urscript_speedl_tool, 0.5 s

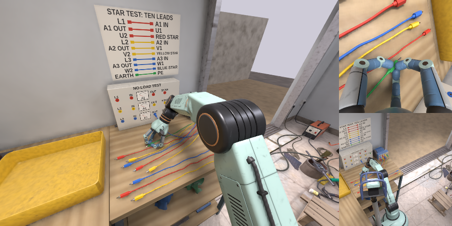R -107 449 432, -52 79 -32, -79 -30 53, 7, tips 0 -14 132, 7 4 131, -11 8 133. Base. Head -24 30. Camera 1307, 0 51 86, 100 0 0

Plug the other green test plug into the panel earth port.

speedl(in_tool([0.030, 0.017, -0.073, 0.00, 0.00, 0.00]), a=5)
rq_move(255)
set_thumb([0.000, 0.000, 0.000])
set_index([0.000, 0.000, 0.000])
set_middle([0.000, 0.000, 0.000])
set_base([0.000, 0.000, 0.000])
set_head([0.00, 0.00])
